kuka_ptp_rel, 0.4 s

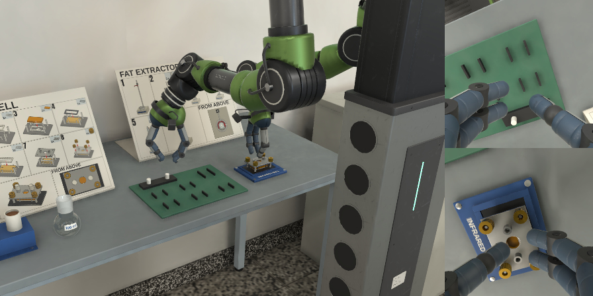R joints -23 8 66 23 -106 36, 390 -40 65, 1 1 -100, 98 -21 0, 17, tips 0 -17 145, 12 16 147, -12 16 146. L joints 0 -20 107 -38 -70 -109, 362 285 139, 0 0 -100, 45 89 1, 20, tips 0 19 145, 12 -18 147, -12 -18 147. Torso joints 803. Base. Camera -678 854 681, 75 -53 -40, -57 -82 2

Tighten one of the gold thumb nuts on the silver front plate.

R: PTP_REL {A1 -7.38, A2 -0.88, A3 1.23, A4 -27.92, A5 -2.78, A6 -42.15}
R: GRIP(16.7)
L: GRIP(19.4)
